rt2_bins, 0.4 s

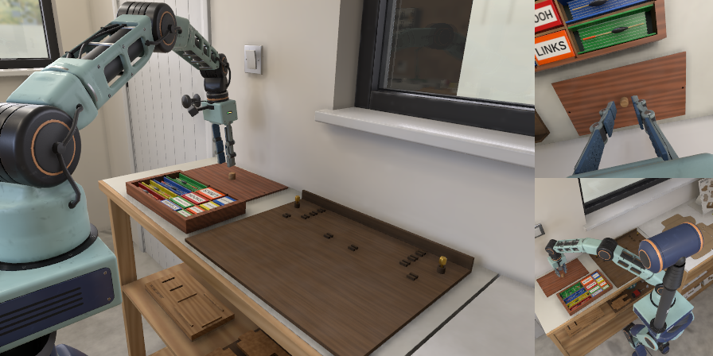R 610 382 82, 12 0 -99, -6 100 -1, 36. Base. Camera -46 -588 433, 61 72 -34, 76 -65 1

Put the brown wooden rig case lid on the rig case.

0 141 128 125 127 127 122 188 128 128 128
